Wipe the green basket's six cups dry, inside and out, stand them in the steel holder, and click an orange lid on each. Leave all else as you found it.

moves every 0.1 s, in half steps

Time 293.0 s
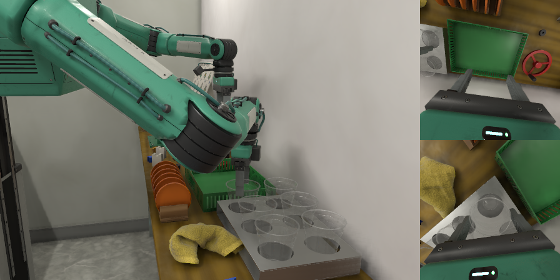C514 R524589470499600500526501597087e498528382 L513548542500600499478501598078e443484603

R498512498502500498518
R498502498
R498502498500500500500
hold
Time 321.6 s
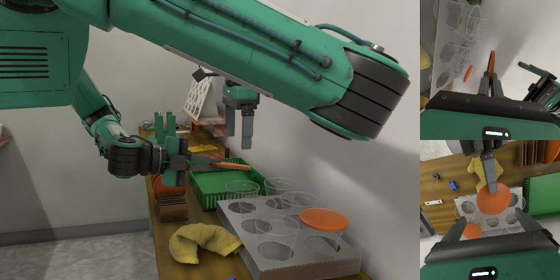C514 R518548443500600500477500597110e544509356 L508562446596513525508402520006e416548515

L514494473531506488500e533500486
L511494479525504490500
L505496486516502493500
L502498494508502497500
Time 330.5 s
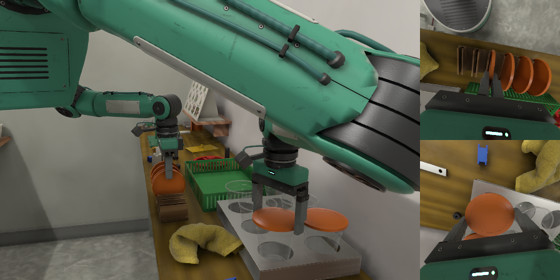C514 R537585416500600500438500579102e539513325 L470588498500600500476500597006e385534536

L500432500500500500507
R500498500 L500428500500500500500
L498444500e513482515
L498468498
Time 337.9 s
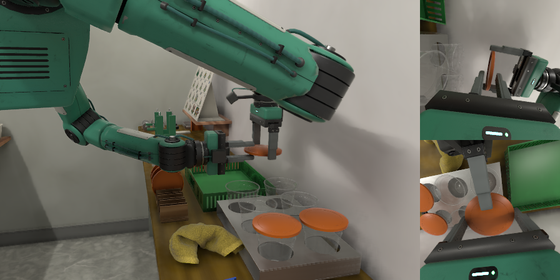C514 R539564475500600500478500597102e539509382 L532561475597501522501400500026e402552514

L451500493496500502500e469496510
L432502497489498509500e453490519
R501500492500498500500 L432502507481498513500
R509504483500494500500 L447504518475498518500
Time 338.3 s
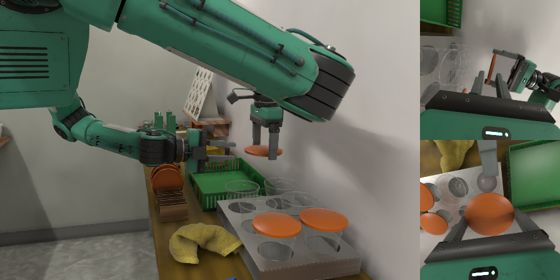C514 R539564474500600500477500597102e540509382 L519561475597509523507401509026e392550518

R522510468500486500500 L464506523471498520500
R537516451500476500500 L468508524472498522500
R548522438500470500500 L468506522472498522500
R549522432500470500500 L465506521472498522500
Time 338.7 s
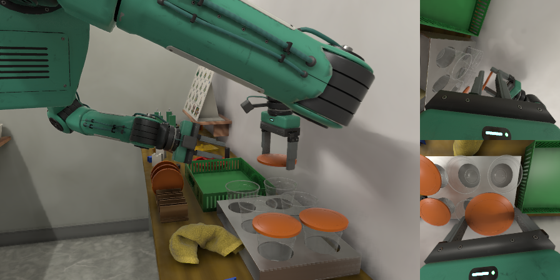C514 R548568463500600500458500591102e542509373 L510563481593532519524409533026e385544525

R547522432500470498500 L464506523472496522500
R548522436500470498500e512492447 L466506525471494520500
R540518447500474500500 L466506523473494520500
R527510464500482500500 L468506522474492522500
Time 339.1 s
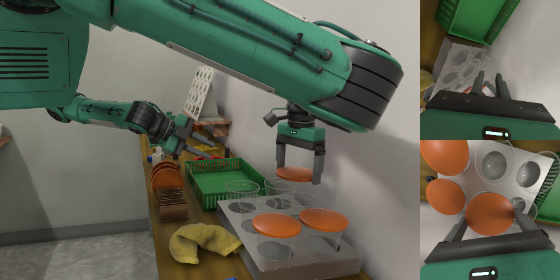C514 R558573450500600500441500580102e545508360 L502565487585550514536423553026e381537532

R515506479 L466508523474488522500e494466529
R503502492500498500500 L465508521476486522500
L465508521478484522500
L467508520478480522500
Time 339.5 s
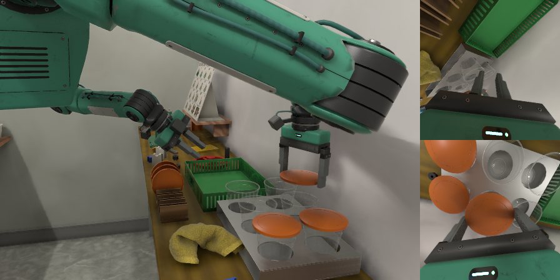C514 R559573449500600500439500579102e545508358 L495567492574566513540441570026e378531537

L469510520480478522500
L471510518481478521500
L473508516483476521500
L473508516485474521500
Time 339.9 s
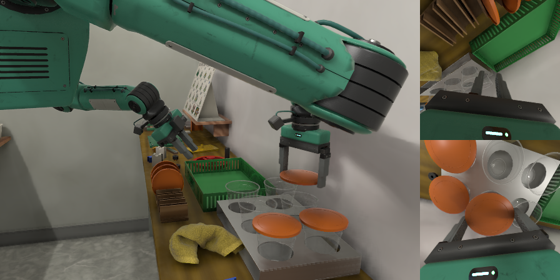C514 R559573449500600500439500579102e545508358 L489569496560579515534459584026e378529538

L475510516485474519500
L473510516485474519500
L473508516487474521500
L473508514487474521500
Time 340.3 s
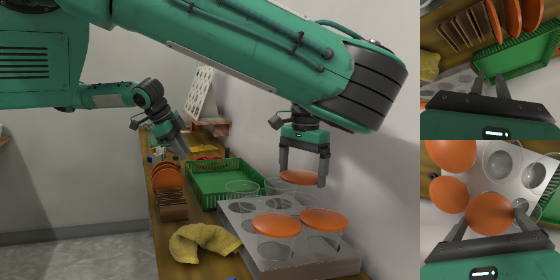C514 R559573449500600500439500579102e545508358 L483572500543589516521473594026e379530538

R500498498 L473508514485474521500
L473510514485474521500
L473508514485474521500
L473508512485474521500
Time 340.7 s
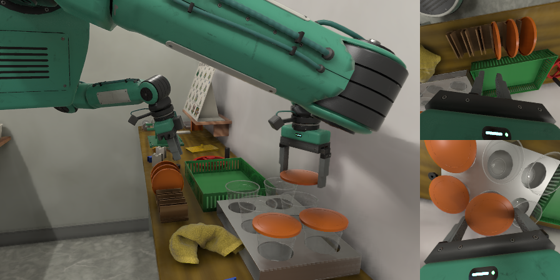C514 R559573449500600500439500579102e545508358 L477574503525596512505486599026e380530538

L473508512487474519500
L473508512485474519500
L473506512485474521500
L475504512487476521500
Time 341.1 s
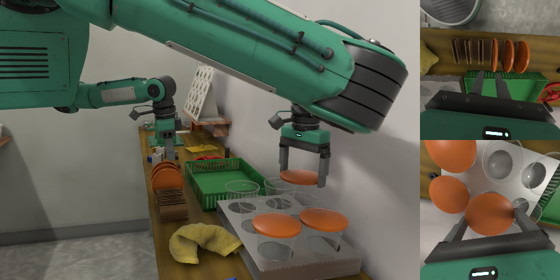C514 R559573449500600500439500579102e545508358 L472576506510599506489495599026e381530538

L479504510489480517500
L484504505491484513500
L488502503495490508500
hold
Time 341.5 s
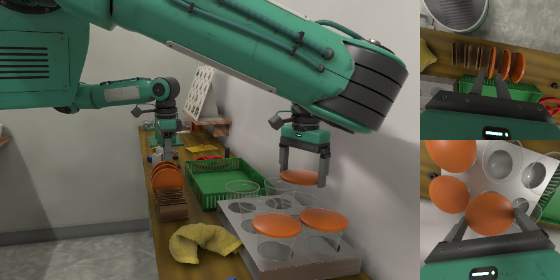C514 R559573449500600500439500579102e545508358 L468577508500600500477500597026e381531538

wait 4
L500498498
hold
hold
R498514498 L498510500
R498534500 L498524502500500500497
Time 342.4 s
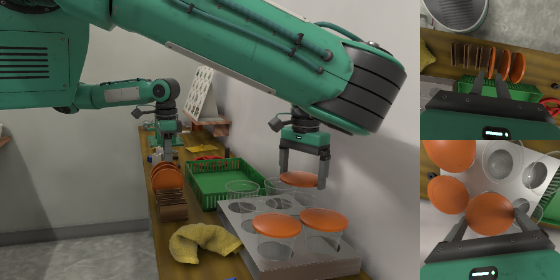C514 R559576449500600500439500579102e545508358 L468578508500600500477500597026e381531537

R498554502 L496538504
R498562502 L496548504
R498548500 L496546502502500500497
R498530498 L498536498
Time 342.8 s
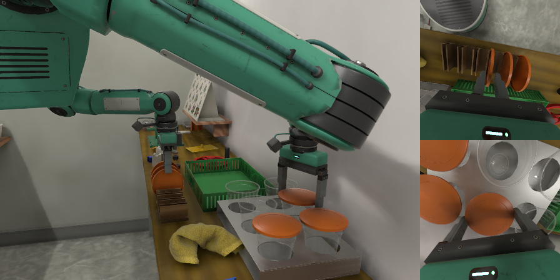C514 R559587450500600500439500579102e542514360 L468588509499600500477500597020e379533536

R498520498 L500524494500500498497
R498518498 L500514494
R498522496 L500506498500500500497
R498524496
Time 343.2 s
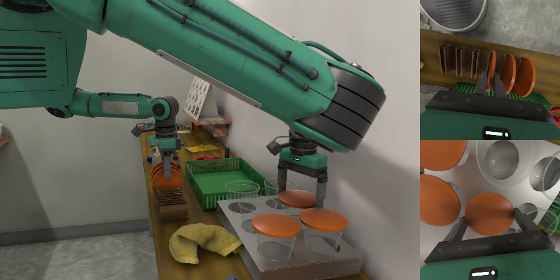C514 R559588450500600500439500579102e541515361 L468591509500600500477500597014e379534534

R498524496 L504498498500500500497
R498522496 L502498498
R498510496 L502498500500500500497
R498496496e504492500
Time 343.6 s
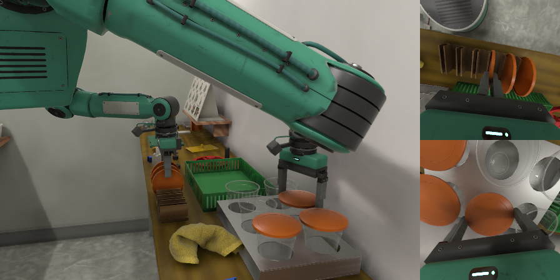C514 R559588450500600500439500579102e541515361 L468591509500600500477500597006e379534534

R498484496 L500498498500500500497
R498474496 L498496496
R496478496 L496484496
L496466498500500500507
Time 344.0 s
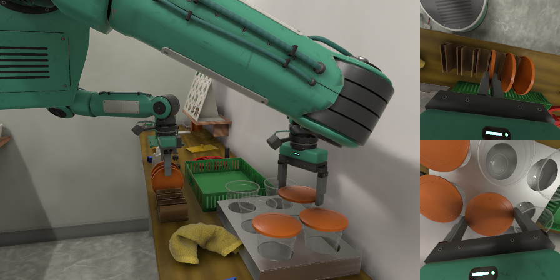C514 R558585450500600500439500579102e542513360 L468589509500600500477500597005e379534535

R498496498 L498440498
L500424498
L500436500
L500456498e513486513
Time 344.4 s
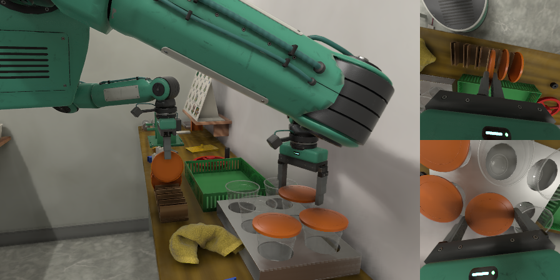C514 R559585450500600500439500579102e542513360 L468576509500600500477500597006e380530538

L498478498
R500498498 L498492498
hold
hold
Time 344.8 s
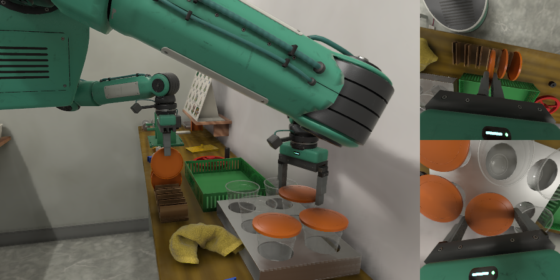C514 R559585450500600500439500579102e542513360 L468574509500600500477500597006e381529539

R498510498 L504498494504504496500
R498518498 L507496491507510491500
R498516498 L513494487513516485500
R500508498500500498510 L519492483517520479500
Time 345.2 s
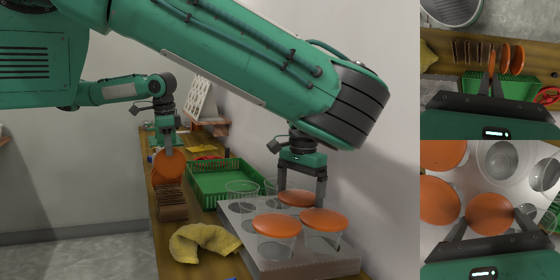C514 R559588450500600500439500579104e542514361 L471573507509599507486495599006e381529539

L520490478518522477500
L520488478518524477500
L520488478518524477500
R500496498 L520490478518524477500
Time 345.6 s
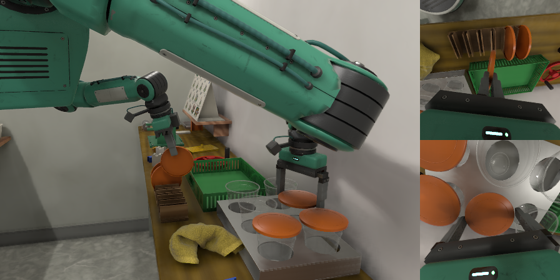C514 R559588450500600500439501579110e542514361 L475571502528594517502482598006e380529538

R500480498 L522488478518524477500
R498460498 L522486478518524477500
R498432498 L520488476520524476500
R494408498 L520488476520524476500
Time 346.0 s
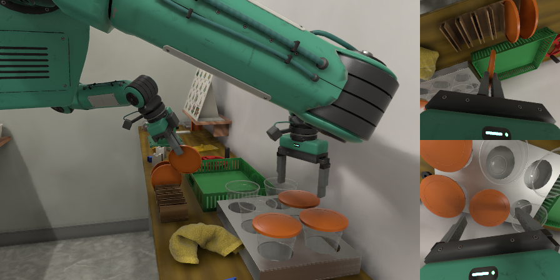C514 R558577450501600500439501579110e543511359 L481569498548585523515466593006e378530538

R474404502500506502500e518462495 L520486476519524479500
R450412508500514502500 L520486474519524479500
R427430511500522500500 L520488474520522476500
R409448515500526500500 L520488474522522476500
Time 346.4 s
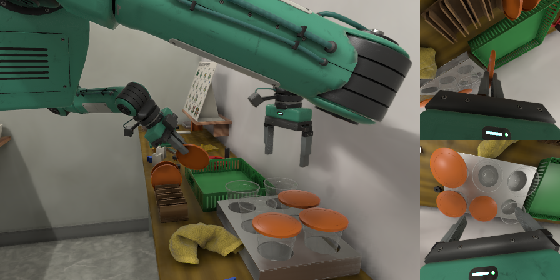C514 R546560452501600500449500586110e546505359 L486566493566571525524449583006e377532536

R403460517500526502500 L520488474524520478500
R401462517500528502500 L522488472525520480500
R401462519500528500500e493504539 L522490472527518480500
R403464523500526500500 L522490472527516480500
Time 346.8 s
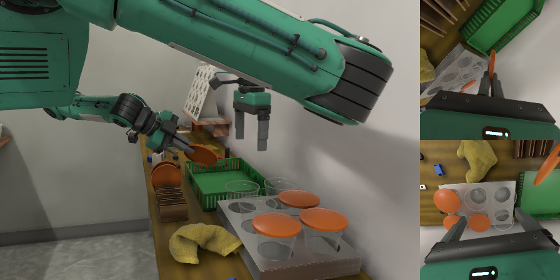C514 R525551456501600500468500595110e544507366 L491564487579555527525431567006e377535533

R415470542500522502500 L522492470529516482500e513516487
R432478561500516502500 L522492470531514482500e517518485
R458488557 L522492470531512482500e517520483
R481496541500502500500 L522494470531512482500e517522481
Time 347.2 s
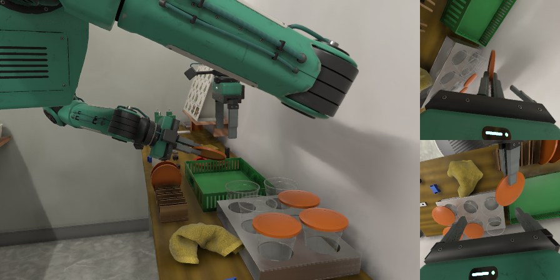C514 R512548469500600500478501597110e540507381 L496563481589537528521414547006e380539530

R495498518 L522492468533512482500
R498498502 L519492464533510482500
L520492466533510484500
L520494468531510484500
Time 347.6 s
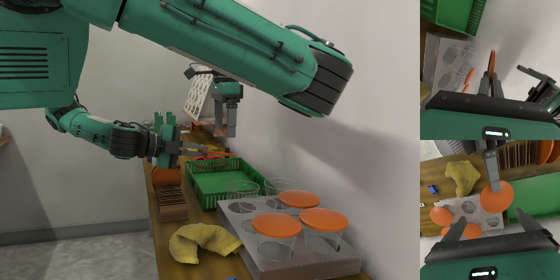C514 R512548470500600500478500597110e540507384 L501561475595517527511403522006e383544525

L522492470531510482500
L520494468531510484500
L514494475523508488500
L507496481515506491500e518500499
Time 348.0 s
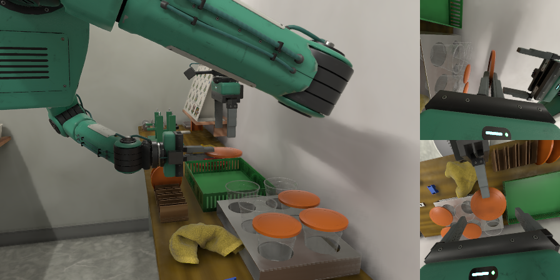C514 R512548470500600500478500597110e540507384 L505561469597502523501400502006e387547522

hold
L500498496
L500498498
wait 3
R500498496
hold
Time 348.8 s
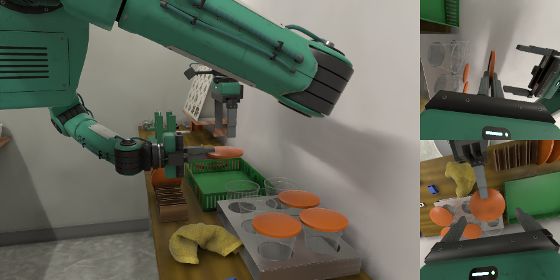C514 R512548470500600500478500597110e540507383 L505560469597500522500400500006e388546522

hold
hold
R500508496
R499522492
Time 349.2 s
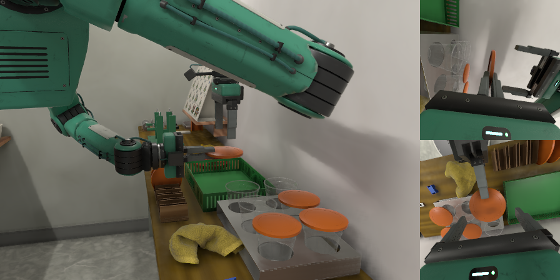C514 R512549470500600500478500597110e540507383 L505560469597500522500400500006e388546522

R499540490
R497552490
R497550492
R498540494
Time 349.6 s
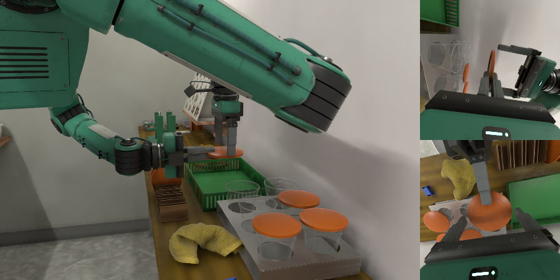C514 R512560468500600500478500597110e538512381 L505560468597500522500400500006e388546522

R498526496
R500514498
R500504498
hold
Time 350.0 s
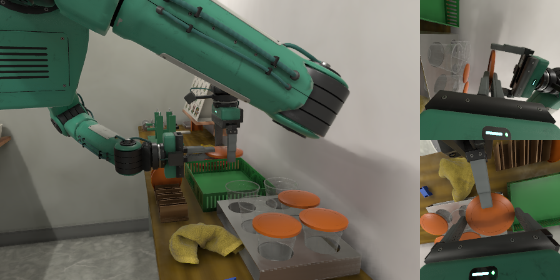C514 R512563468500600500478500597110e537514380 L505560469597500522500400500006e388546522

R498498498500500500460
R498498498500500500460
R498498498500500500460
R498498496500500500490
R500498496500500500490
R500498496500500500490
hold
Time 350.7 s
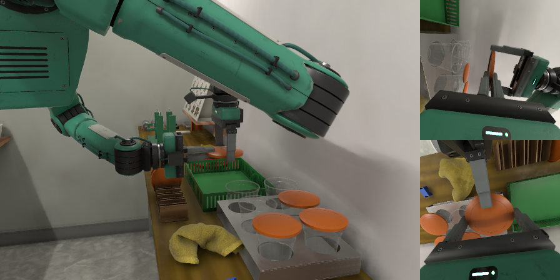C514 R512563468500600500478500598102e537514380 L505560468598500522500400500006e388546522

hold
R498498498
hold
hold
L500498498502500500520
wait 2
